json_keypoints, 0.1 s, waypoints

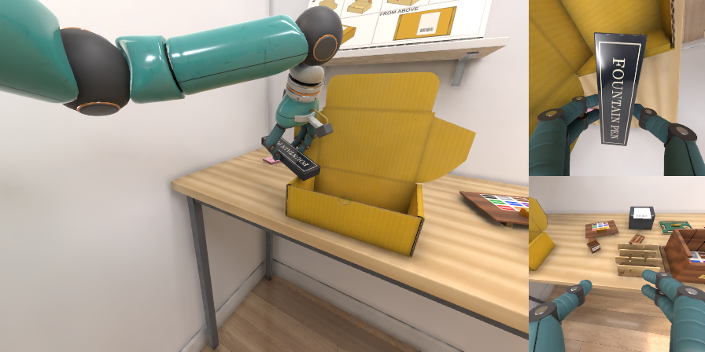R 446 -319 951, 81 13 -58, 15 -99 -1, 69, tips 0 -44 145, 12 43 147, -12 42 146. L 612 276 922, 37 36 -85, -88 43 -20, 39, tips 0 28 145, 12 -29 146, -12 -29 147. Base. Head 34 22. Camera 185 52 1056, 77 52 -38, 56 -83 0
{"right": {"points": [348.8, -334.1, 1020.4, 439.0, -275.0, 951.4, 452.1, -363.0, 950.6], "thumb": [0.0, -43.6, 145.3], "index": [11.5, 42.6, 146.8], "middle": [-11.5, 42.4, 146.4]}, "left": {"points": [567.2, 232.8, 1024.3, 585.9, 289.2, 915.9, 638.1, 263.7, 927.8], "thumb": [0.0, 27.6, 144.7], "index": [11.5, -28.9, 145.9], "middle": [-11.5, -28.9, 146.5]}, "base": [0.0, 0.0, 0.000], "head": [0.592, 0.387]}

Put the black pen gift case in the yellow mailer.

{"right": {"points": [349.7, -333.5, 1021.5, 439.0, -274.1, 951.5, 452.2, -362.5, 950.5], "thumb": [0.0, -43.9, 145.3], "index": [11.5, 42.9, 146.8], "middle": [-11.5, 42.7, 146.5]}, "left": {"points": [579.0, 194.1, 1029.1, 592.6, 243.9, 918.5, 634.3, 230.2, 926.4], "thumb": [0.0, 13.7, 140.8], "index": [11.5, -19.6, 143.8], "middle": [-11.5, -15.7, 142.7]}, "base": [0.4, 0.4, 0.000], "head": [0.588, 0.390]}
